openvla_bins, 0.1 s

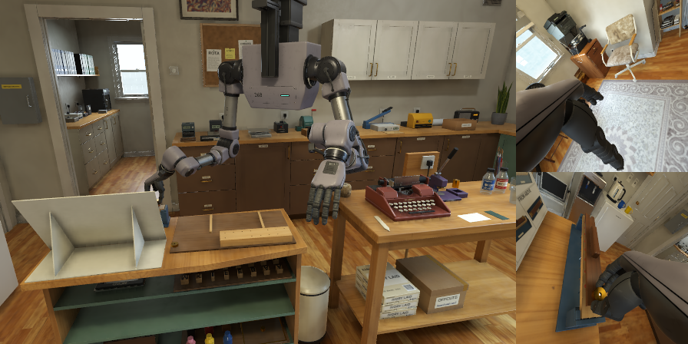R -442 120 1334, 1 95 30, -95 -9 31, 23, tips 15 26 124, 22 64 125, 5 65 125, -12 43 56, -28 40 51. L 169 104 842, 0 95 30, 49 -26 83, 96, tips 15 12 123, 26 -105 124, 5 -106 125, -16 -106 122, -40 -102 103. Base. Camera 1478, -1 -95 -30

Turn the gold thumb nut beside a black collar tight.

128 128 128 128 91 116 80 128 126 128 128 131 128 128 130 128 128 128 129 128 127 129 128 128 128 128 128 128 255 128 128 128 128 128 128 128 128 128 128 128 128 128 128 128 128 128 128
